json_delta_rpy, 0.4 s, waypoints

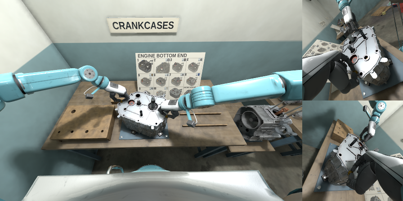R 381 -88 184, 0 -1 -100, 50 87 -1, 0, tips 16 34 106, 19 55 108, 6 43 70. L 485 159 185, -1 0 -100, -17 99 0, 1, tips 18 -34 107, 21 -55 108, 7 -45 63. Base. Camera 124 -2 653, 61 -1 -79, -2 -100 0

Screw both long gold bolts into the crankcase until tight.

{"right": {"position": {"x": -0.9, "y": -3.3, "z": -1.1}, "rotation": {"roll": 0.0, "pitch": 0.1, "yaw": -48.0}, "thumb": {"thumb_x": 2.1, "thumb_y": 3.0, "thumb_z": -1.3}, "index": {"index_x": 0.9, "index_y": -4.3, "index_z": -2.1}, "middle": {"middle_x": -0.1, "middle_y": 0.0, "middle_z": -0.1}}, "left": {"position": {"x": -2.7, "y": -1.5, "z": -1.9}, "rotation": {"roll": 0.1, "pitch": -0.5, "yaw": -47.5}, "grip": 0.00, "thumb": {"thumb_x": 0.9, "thumb_y": -8.9, "thumb_z": -5.1}, "index": {"index_x": -0.1, "index_y": 9.8, "index_z": -5.2}, "middle": {"middle_x": 0.0, "middle_y": 0.0, "middle_z": 0.6}}, "base": {"forward": -0.4, "left": 0.3, "turn_left": 0.0}}
